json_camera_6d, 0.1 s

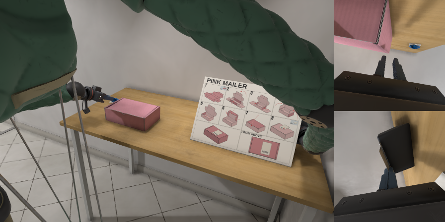R 565 50 1030, -2 -36 93, -17 92 35, 0. L -309 -71 1168, 54 10 84, -79 -29 54, 20. Base. Camera 562, 3 -90 -44
{"right": {"position": [0.565, 0.050, 1.030], "rotation": [0.985, 0.152, 0.076, -0.169, 0.922, 0.350], "gripper": 0.000}, "left": {"position": [-0.309, -0.071, 1.168], "rotation": [-0.295, 0.952, 0.079, -0.790, -0.289, 0.540], "gripper": 0.020}, "base": [0.000, 0.000, 0.000]}

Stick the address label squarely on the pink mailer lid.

{"right": {"position": [0.566, 0.041, 1.026], "rotation": [0.985, 0.154, 0.078, -0.172, 0.924, 0.342], "gripper": 0.000}, "left": {"position": [-0.309, -0.071, 1.169], "rotation": [-0.295, 0.952, 0.079, -0.790, -0.290, 0.540], "gripper": 0.020}, "base": [0.000, 0.000, 0.000]}
